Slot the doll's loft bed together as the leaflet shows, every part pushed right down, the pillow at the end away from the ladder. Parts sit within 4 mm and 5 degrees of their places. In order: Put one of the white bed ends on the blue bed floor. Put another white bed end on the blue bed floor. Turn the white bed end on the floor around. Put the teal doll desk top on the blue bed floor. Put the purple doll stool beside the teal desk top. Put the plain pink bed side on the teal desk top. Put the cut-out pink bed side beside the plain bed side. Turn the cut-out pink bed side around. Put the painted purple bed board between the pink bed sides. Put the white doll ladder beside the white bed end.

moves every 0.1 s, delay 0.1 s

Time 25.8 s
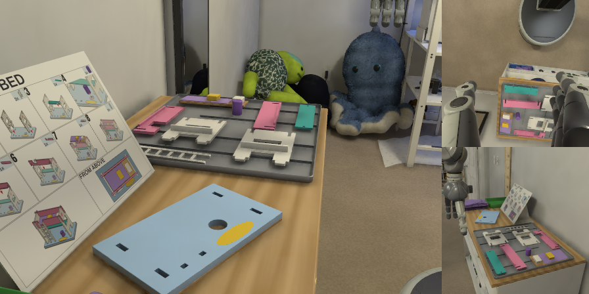C522 R615530563500600500483500401152t500408676i530590678m500590678r470590678e656388509

hold
B504500500
B514500500
B528500500
B540500500
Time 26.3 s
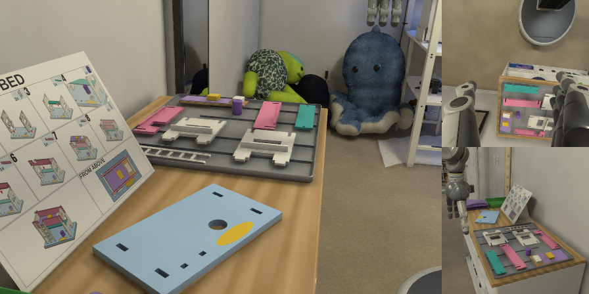C522 R611529563500600500483500401152t500408676i530590678m500590678r470590678e653388510

B550500500
B557500500
B560500500
B560500500
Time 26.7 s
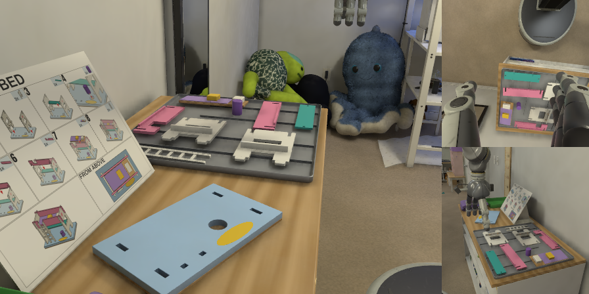C522 R588530567500600500483500401152t500408676i530590678m500590678r470590678e633388513

B556500500
B549500499
B539500499
B527500500
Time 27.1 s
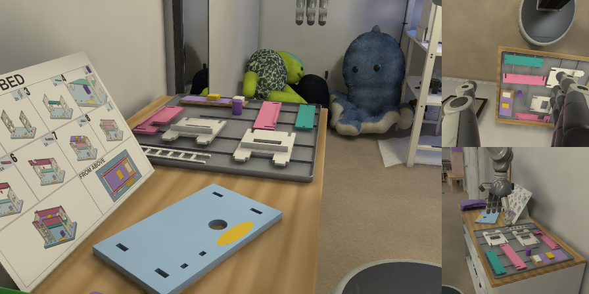C522 R565530571500600500483500402152t500408676i530590678m500590678r470590678e609388517

B514500500
hold
hold
hold
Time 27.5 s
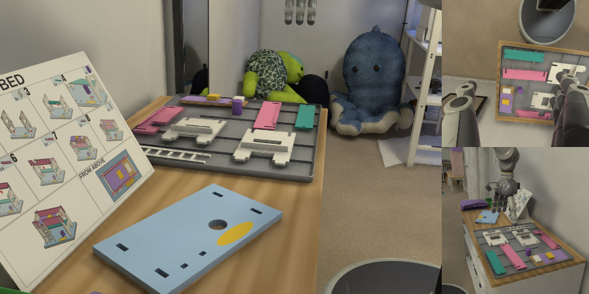C522 R560530572500600500483500402152t500408676i530590678m500590678r470590678e601388519

hold
hold
hold
hold
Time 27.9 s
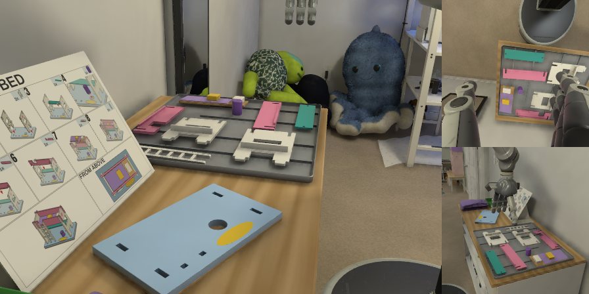C522 R560530572500600500483500402152t500408676i530590678m500590678r470590678e601388519

R500503500e500503500
R500511500e500511500
R500519500e500518500
R500523500e499522501
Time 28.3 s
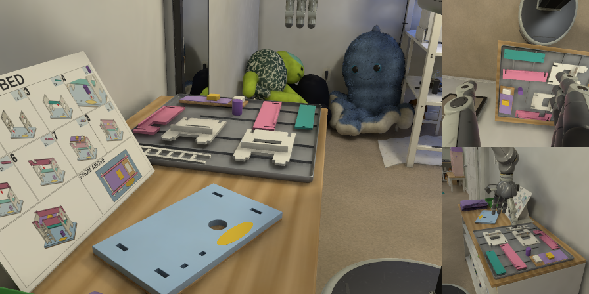C522 R560533572500600500483500402152t500408676i530590678m500590678r470590678e601390519

R500524500e499522502
R500523500e499521501
R500518500e501519498
R500509499e503513497
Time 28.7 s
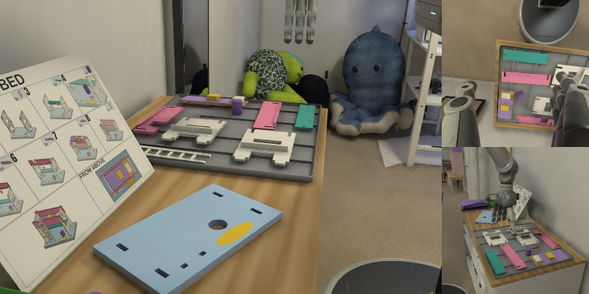C522 R560543572500600500483500402152t500408676i530590678m500590678r470590678e601400520

hold
hold
hold
hold
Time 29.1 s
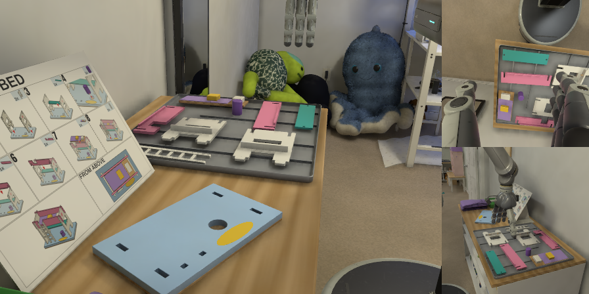C522 R560545572500600500483500402152t500408676i530590678m500590678r470590678e602403519

R499501497500505500500t500501500i500499500m500499500r500499500
R497502493500511500500t500510500i500490500m500490500r500490500
R493505486500520500500t500512500i500488500m500488500r500488500
R491508481500528500500t500511499i500489499m500489499r500489499
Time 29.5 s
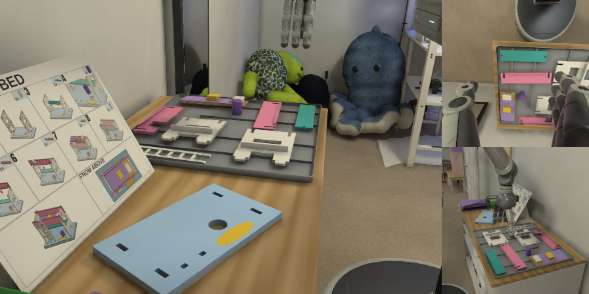C522 R559545570500600500471500404148t500413677i530584679m500584679r470584679e601403518

R490511477500535500500t500508499i500490499m500490499r500490499
R489514475500540500500t500507500i500489500m500489500r500489500
R488516474500542500500t500506500i500488500m500488500r500488500
R489517474500543500500t500507500i500488500m500488500r500488500
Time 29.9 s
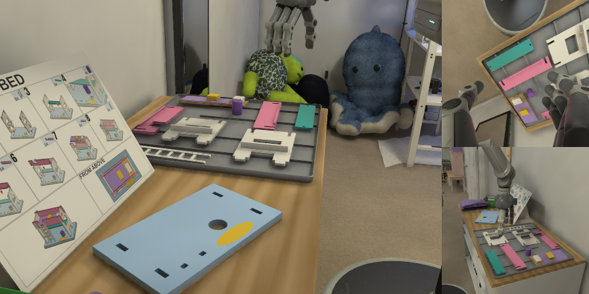C522 R555551560500600500424500435124t500423676i530570678m500570678r470570678e595404513

R489518475500543500500t500507500i500488500m500488500r500488500
R489518475500542500500t500508499i500488500m500488500r500488500e475508482
R489519475500542500500t500509499i500488500m500488500r500488500
R488519474500542500500t500509499i500488500m500488500r500488500
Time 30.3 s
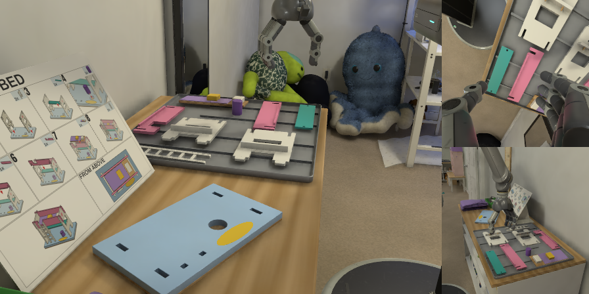C522 R550559548500600500400500495101t500432676i530556678m500556678r470556678e584407506

R489519475500542500500t500510500i500488500m500488500r500488500
R489518475500542501500t500511500i500488500m500488500r500488500
R489518475500542501500t500511500i500495500m500495500r500495500
R489518475500542500500t500511500i500495500m500495500r500495500
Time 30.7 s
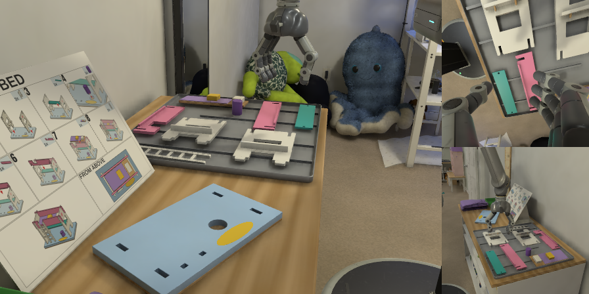C522 R545567537500600500418500557077t500442676i530542678m500542678r470542678e574412497

R489518475500542500500t500512500i500496500m500496500r500496500
R488517474500542500500t500512500e479516470
R489516474500542500500t500502500i500499500m500499500r500499500e481517467
R488514475501540501500t500509499i500494499m500494499r500494499e485516468
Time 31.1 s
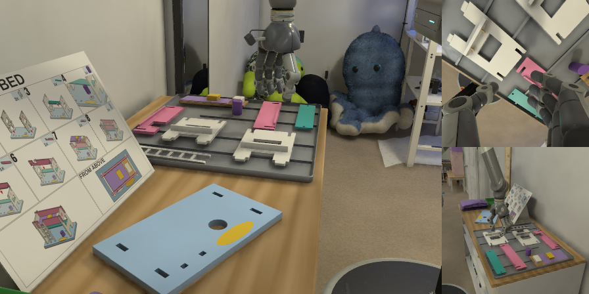C522 R540575526501600500470500595060t500455676i530538678m500538678r470538678e565419485

R490513478501534501500t500505500i500499500m500499500r500499500
R492513482500527500500t500508499i500496499m500496499r500496499
R494513488500518500500t500502500i500502500m500502500r500502500
R497513493500510501500
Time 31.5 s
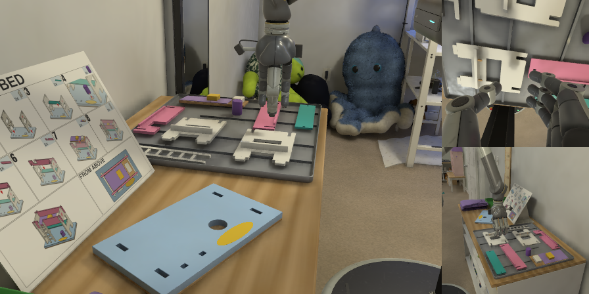C522 R536581517501600500518500598052t500461675i530535678m500535678r470535678e559426472

R499512497
R500510500
R500507500500500500500
R501505500
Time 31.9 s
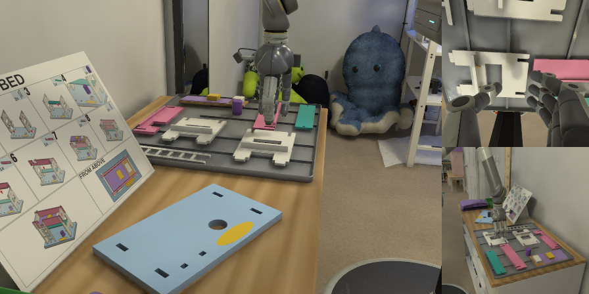C522 R536586516500600500524500597053t500461675i530537678m500537678r470537678e556430472

R500503500
hold
hold
R500499500
hold
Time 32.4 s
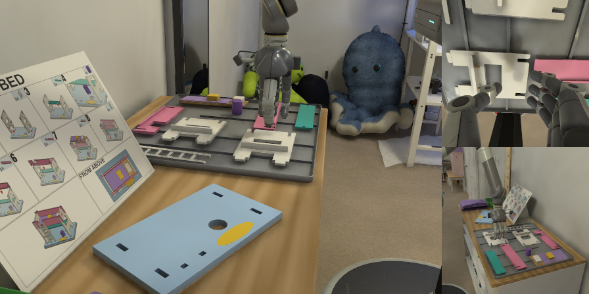C522 R536587516500600500524500597053t500461675i530537678m500537678r470537678e555431473

hold
R500502500
R500505500
R500509500
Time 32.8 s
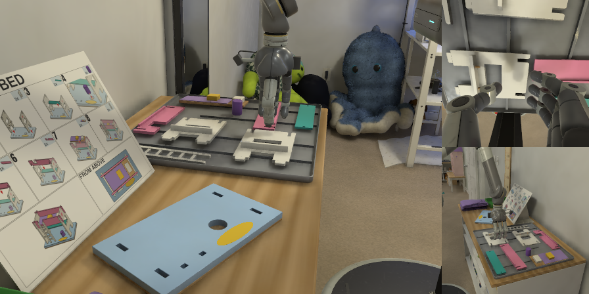C522 R536587515500600500524500597053t500461675i530537678m500537678r470537678e555431473

R500512499499500500500
R500514499
R500514500
R500512500
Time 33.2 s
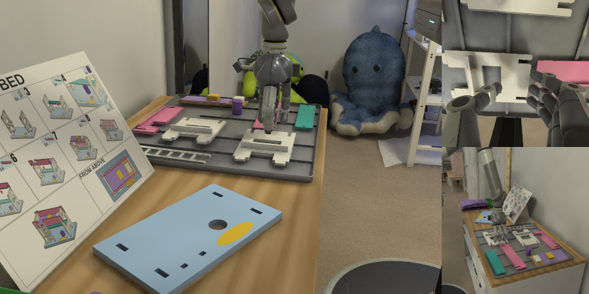C522 R536592515500600500524500597053t500461675i530537678m500537678r470537678e553434475

R500509500
R500505500
R500503500
hold
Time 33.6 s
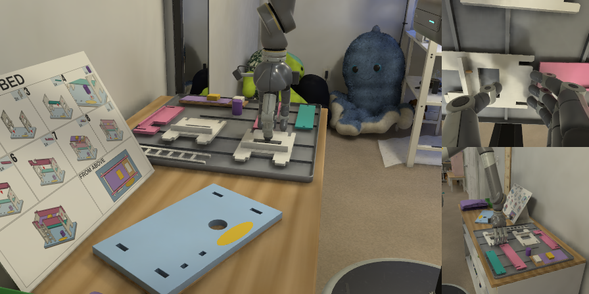C522 R536596515500600500524500597053t500461675i530537678m500537678r470537678e551437477

hold
hold
Rt500508500i500492500m500492500r500492500
Rt500501500i500500501m500500501r500500501
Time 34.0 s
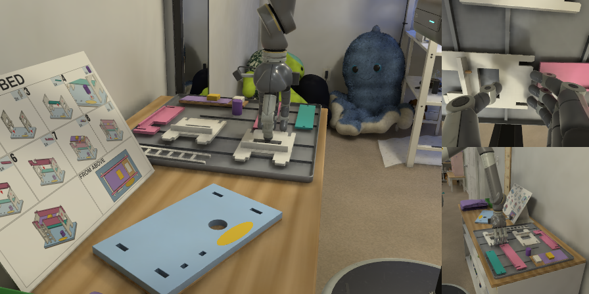C522 R536597515500600500524500597053t500461675i530537678m500537678r470537678e551437478

Rt500509499i500496500m500496500r500496500
Rt500517495i500492498m500492498r500492498
Rt500524493i500487497m500487497r500487497
Rt500523493i500487497m500487497r500487497
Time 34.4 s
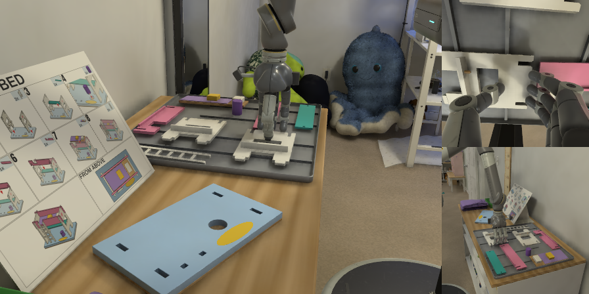C522 R536597515500600500524500597044t500466675i530534678m500534678r470534678e551437478

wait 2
R500499500
R500497500
R500494500
R500491500
R499489499
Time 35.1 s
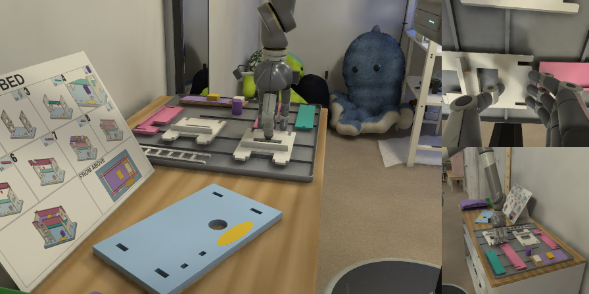C522 R536596515500600500524500597044t500466675i530533678m500533678r470533678e551437477

R499488498499502500500
R497486493497506500500
R493484486495511500500
R489483477493518499500
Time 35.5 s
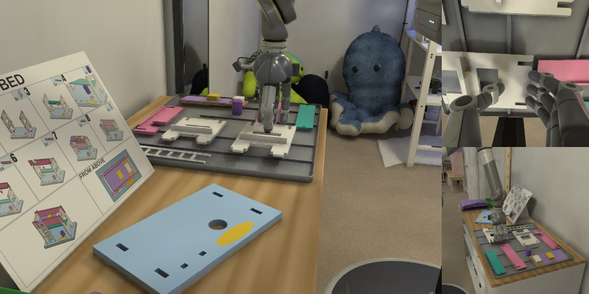C522 R535590514500600498528502596044t500466675i530533678m500533678r470533678e554433474

R485482470490524498500
R481480464487529498500
R480480461484532497500
R479481459483532495500
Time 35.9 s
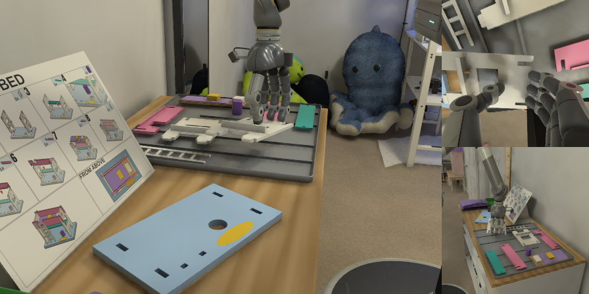C522 R529582501499599484559513579044t500466675i530533678m500533678r470533678e557430467

R479481459482532494500
R479481459481532494500
R480481459480531493500
R480481459479530492500
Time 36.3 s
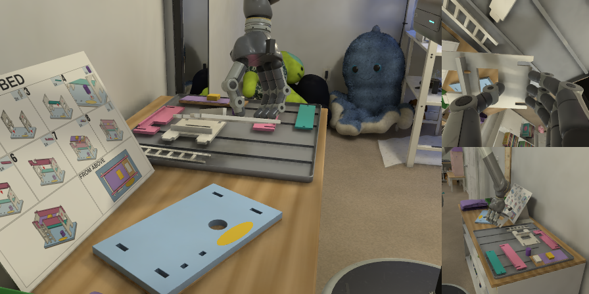C522 R520574482494592461591521536044t500466675i530533678m500533678r470533678e558428466

R479482458478530491500e498503501
R479483458477529490500
R479484458476528489500
R479485458475527488500
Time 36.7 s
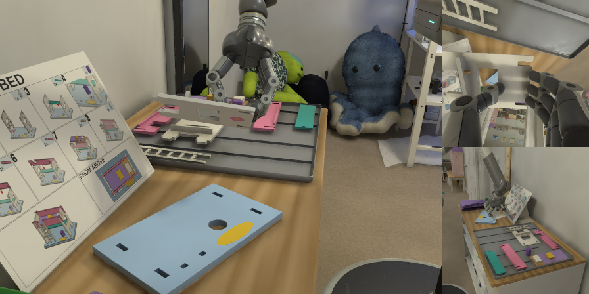C522 R512565462484578439599510486044t500466675i530533678m500533678r470533678e558428465

R479486458474526487500
R479486457474525486500
R479487456474524485500
R479488456473523485500
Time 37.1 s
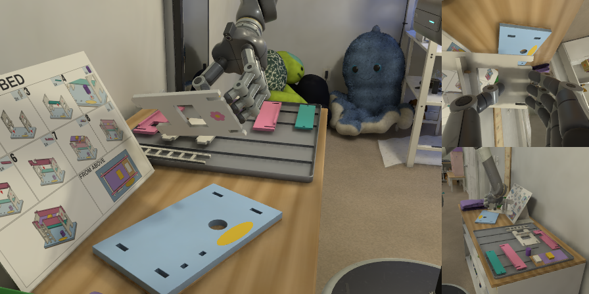C522 R503558443471557423584477451044t500466675i530533678m500533678r470533678e556431465

R479488456472521485500
R479490456472519484500
R479492455472518483500e491519487
R479494454472517483500
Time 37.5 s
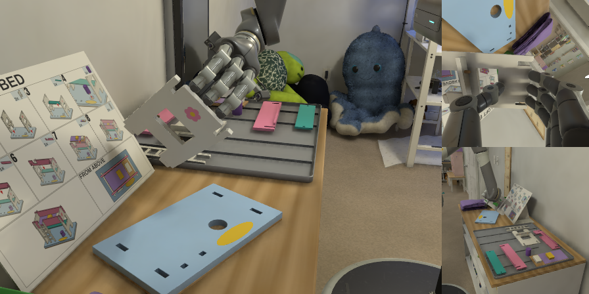C522 R493553423456533416555436446044t500466675i530533678m500533678r470533678e553437463

R479496453472516483500
R479500455471514483500
R480503457472512483500e490529489
R483507463477510485500e492528489
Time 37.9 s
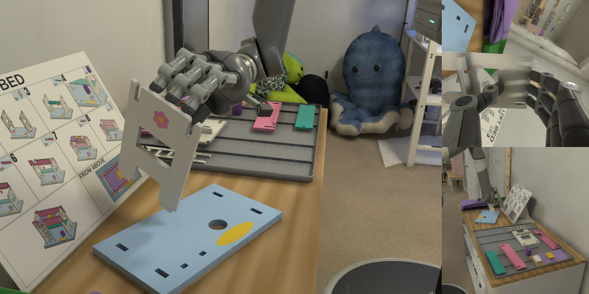C522 R484550402443512418522407472044t500466675i530533678m500533678r470533678e549447457

R487509470482507489500e493526491
R492510482488505493500
R496511491493503496500
R498510497
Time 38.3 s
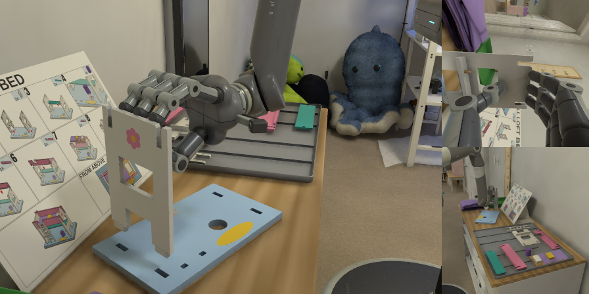C522 R478554389436501423502400498044t500466675i530533678m500533678r470533678e546458453

R500508499
R500505500
R500503500
hold
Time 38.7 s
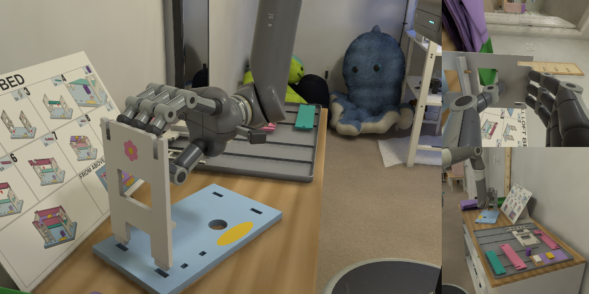C522 R478557388435500424500400500044t500466675i530533678m500533678r470533678e545462453

hold
hold
R500500500
R500502501
R500503501
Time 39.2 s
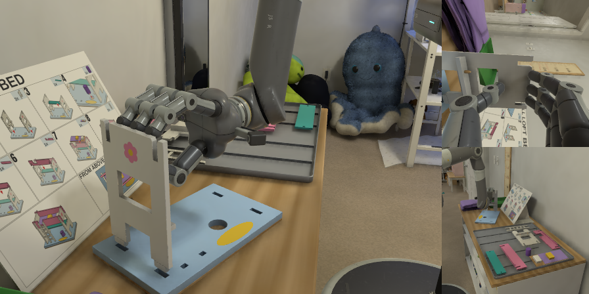C522 R478558388435500424500400500044t500466675i530533678m500533678r470533678e545462453

R499502501500501500500
R499502501
R500502500
R500503500
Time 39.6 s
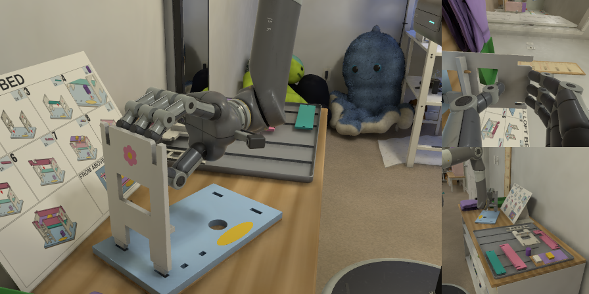C522 R477559388435500424500400500044t500466675i530533678m500533678r470533678e544463453

R501503500
R501504500
R500504500
R500504500
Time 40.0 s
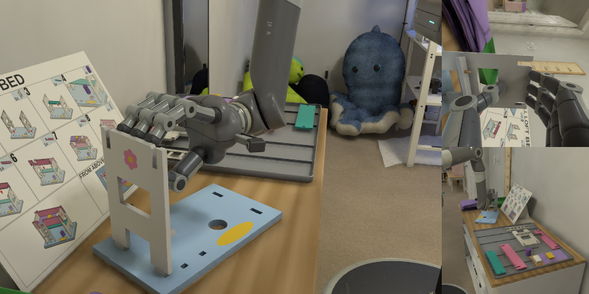C522 R477561388434500424500400500044t500466675i530533678m500533678r470533678e544465453

R500504500
R500503501
R500502500
R500501500
